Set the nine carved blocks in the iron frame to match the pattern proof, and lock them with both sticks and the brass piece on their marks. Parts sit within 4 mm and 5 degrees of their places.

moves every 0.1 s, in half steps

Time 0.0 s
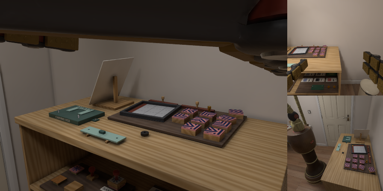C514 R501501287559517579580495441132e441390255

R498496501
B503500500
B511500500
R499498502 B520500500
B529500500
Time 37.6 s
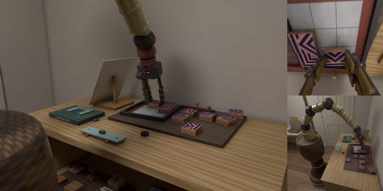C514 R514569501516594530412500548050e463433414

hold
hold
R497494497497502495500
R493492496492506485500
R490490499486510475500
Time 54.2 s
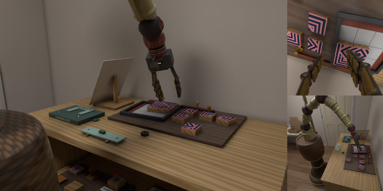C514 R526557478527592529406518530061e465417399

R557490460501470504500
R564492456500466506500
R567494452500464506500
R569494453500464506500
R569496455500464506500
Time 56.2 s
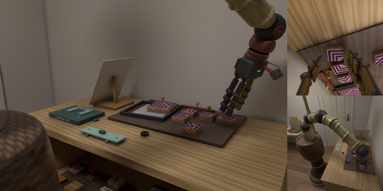C514 R578561446479594527420500440061e508450384

R488520513
R484528514
R486528513
R492520508
R495514505500500500483
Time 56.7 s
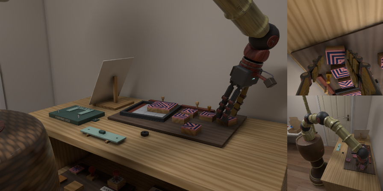C514 R576568449479594527420500440061e508454386

R496504501
R496500499
R496496499
hold
hold
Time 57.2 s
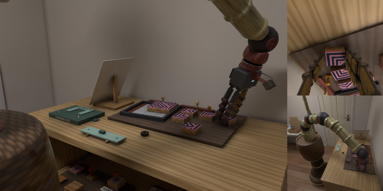C514 R576570449479594527420500440057e508454386

hold
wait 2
R496496499500500500494
hold
R494496500
hold
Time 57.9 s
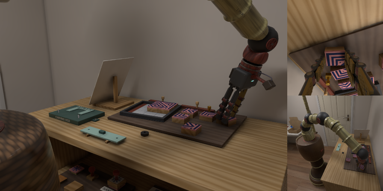C514 R576570449479594527420500440049e508454386

R494496500
hold
hold
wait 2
R496472501
R491448502501502498500
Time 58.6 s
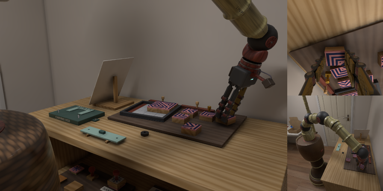C514 R575566450479594528420500440049e508453386

R473442509501514498500
R448454514500526500500
R436466521499534502500
R431476522498536501500
R431486522499536502500
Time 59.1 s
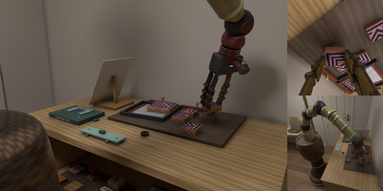C514 R563558454487594531408500461049e497435386

R431488524500536500500
R431490522500536500500
R429490524500536500500
R429492524500536500500
R429494524499536502500
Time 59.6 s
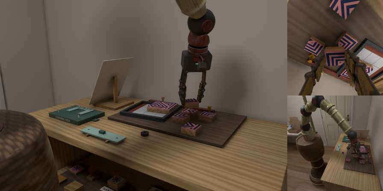C514 R542556461500594534400501498049e482423388

R431498522499536502500
R431500522501536502500
R431502522502536501500
R431502522500536500500
R433506523500536500500
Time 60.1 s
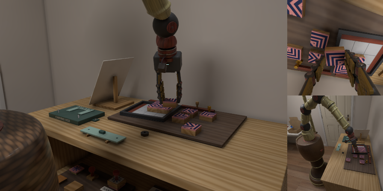C514 R524558468511594532405500532049e469416392

R438510522502534501500
R456516515501524502500
R477518506499514502500
R494512500
R499500498502502501500
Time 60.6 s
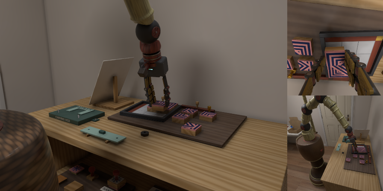C514 R516562471516594530411500546049e464416397

R499494496502502501500
hold
hold
hold
hold
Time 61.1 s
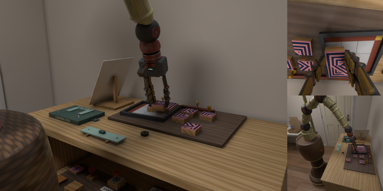C514 R516562471516594530412500547049e464416397

R503498497
R504498495
R504496495
hold
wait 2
R499498498
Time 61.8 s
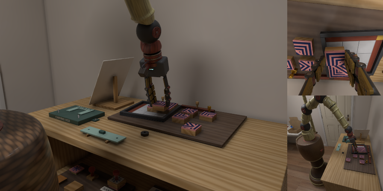C514 R517562471516594530412500547049e464416397

R499502498
R497506497500502500500
R497506497
R499506498
R501506498
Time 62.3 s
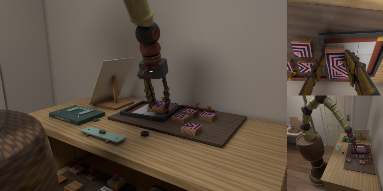C514 R516564471516594530412500548049e464417398

R501506496
R499506496
R499506496
R501506498
R502506499
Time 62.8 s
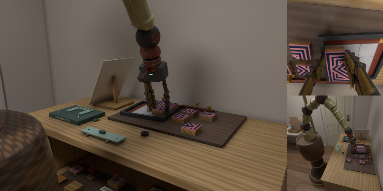C514 R516567471516594530412500548049e465419399

R502506499
R503506497
R503504497
R502502499501500498511
R502500499
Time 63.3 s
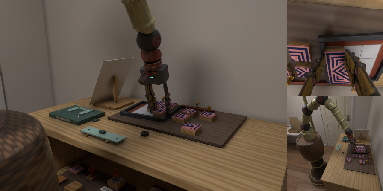C514 R517569471516594530412500548049e466420400

R501500498500500500500
hold
hold
hold
hold
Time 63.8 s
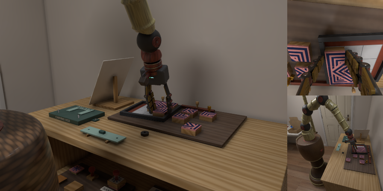C514 R517569471516594530412500548060e466421400

hold
hold
R501472496
R505446489
R518436457500504500500
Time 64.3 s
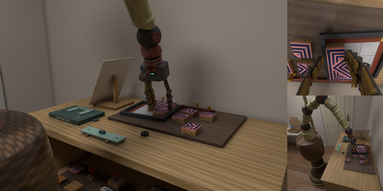C514 R518564471517594530412500548060e465417398

R532446424498506501500
R543460406498506501500
R547476399498508501500
R546490397498508501500
R546498397498508501500
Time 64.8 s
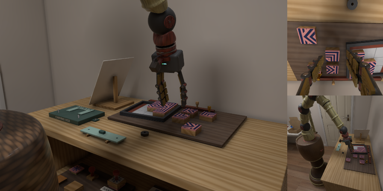C514 R528555447517595528415500553060e467409383

R543506398498508501500
R541514406498508501500
R529522435
R516526467498504499500
R503518488
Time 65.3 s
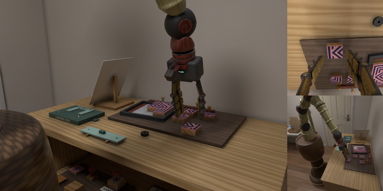C514 R537560428517595526418499558060e473411375

hold
hold
R499496498
R499500498
R499514502
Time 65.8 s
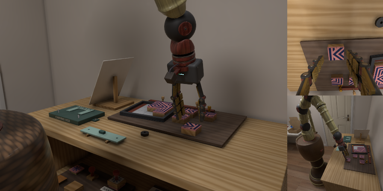C514 R537561428518595525419500558060e473411375

R500528508500498500500
R502530509
R504526507
R503518503
R502510501500500500484
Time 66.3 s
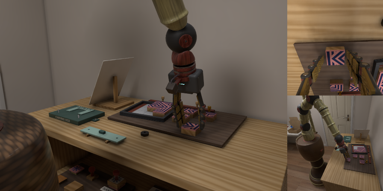C514 R538569430517595525418500558060e477417378

R500502500
R498500499
hold
hold
R498496499
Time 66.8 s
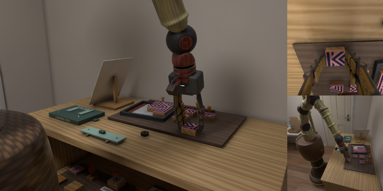C514 R538570430517595525418500558050e477418379

hold
hold
R499496498500500500494
hold
hold
R499498498
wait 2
R496496499
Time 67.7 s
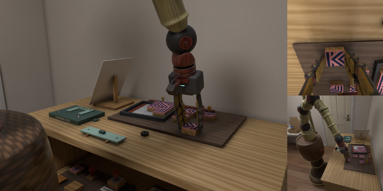C514 R538570430517595525418500558049e477417379

hold
hold
hold
R496474501
R492454506501504498500
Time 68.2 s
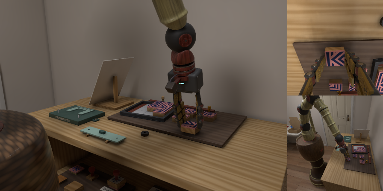C514 R538566431518595525419500558049e476416379

R482452518501516498500
R473468528500530500500
R471480536501534502500
R471486536502534501500
R467488534500534500500
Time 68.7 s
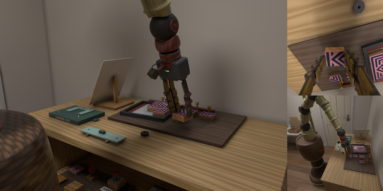C514 R531560439524595519437500578049e470410383

R465486536502536501500
R466486538502538501500
R465492536499538502500
R468494539499538502500
R468496539502538501500
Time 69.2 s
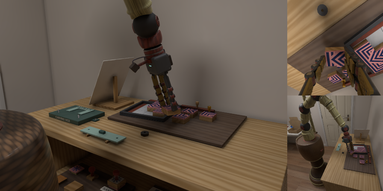C514 R522558450529595509467501595049e461411390

R466496538502538501500
R467494536502538501500
R466494538502538501500
R466498538502538501500
R469498537500538500500
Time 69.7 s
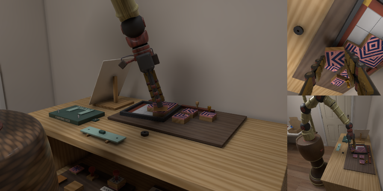C514 R513558461531595499503500600049e455415399

R469500537500536500500
R469500537502536501500
R469500537502538501500
R469500537502536501500
R471504536500536500500
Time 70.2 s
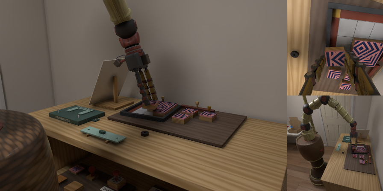C514 R505559472529595489537500593049e452421408

R478510527500528500500
R485514517502518501500
R494510507502508501500
hold
hold
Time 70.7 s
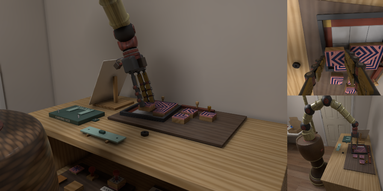C514 R502562475527595485548500588049e451426414

hold
hold
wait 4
R501496496
R505498497500502500500
R505500497
